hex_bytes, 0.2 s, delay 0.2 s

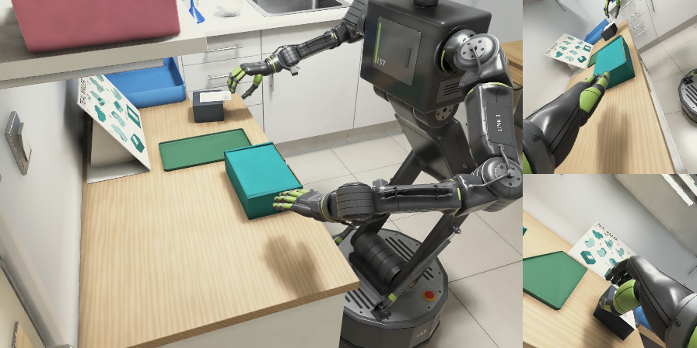R -98 664 1413, -57 78 -25, -71 -62 -32, 36, tips 15 22 124, 21 72 125, 4 72 125, -12 73 122, -28 75 109. L 97 706 760, -9 99 14, 56 17 -81, 29, tips 55 -104 74, 27 -143 97, 4 -153 102, -17 -145 97, -40 -123 85. Base. Camera 1589, -2 59 81, 100 3 0

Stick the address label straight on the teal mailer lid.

6186888145E78237DE9F1800800800800800800800800800800800800800800800800800800800800800B02800800800800800800800800800800800800800800800800800800
